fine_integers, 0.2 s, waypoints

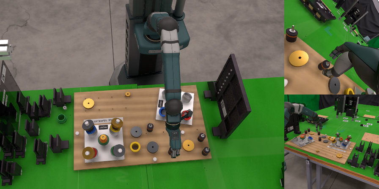R 755 -84 82, 1 0 -100, 99 -14 1, 53, tips 15 13 124, 21 81 125, 4 80 126. Base. Camera 1157 -405 1448, -46 15 -88, 22 97 6
75510,-8411,8173,23647,20529,119,5258,1525,1286,12431,2118,8060,12546,439,8029,12565,0,0,0

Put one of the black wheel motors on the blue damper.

75519,-8404,6062,23634,20532,151,4539,1525,1686,12431,2119,7675,12547,438,7648,12565,2,1,1
